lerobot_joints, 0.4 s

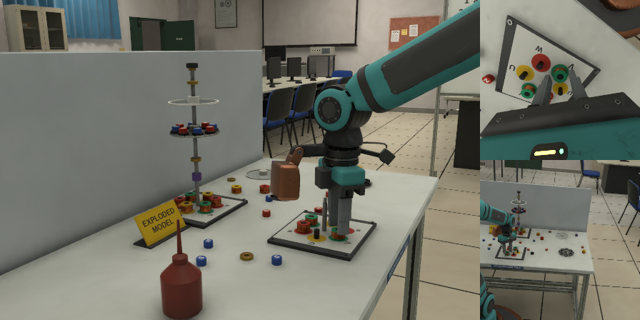R joints 12 -17 136 0 61 -56, 427 -76 36, 0 0 -100, -69 72 0, 34. Camera 152 695 358, 53 -82 -23, -84 -54 -2
{"j1.pos": 11.8, "j2.pos": -16.9, "j3.pos": 135.7, "j4.pos": 0.1, "j5.pos": 61.2, "j6.pos": -55.8, "grip.pos": 31}

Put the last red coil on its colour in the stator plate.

{"j1.pos": 18.0, "j2.pos": -14.9, "j3.pos": 129.6, "j4.pos": 0.1, "j5.pos": 65.3, "j6.pos": -54.6, "grip.pos": 31}
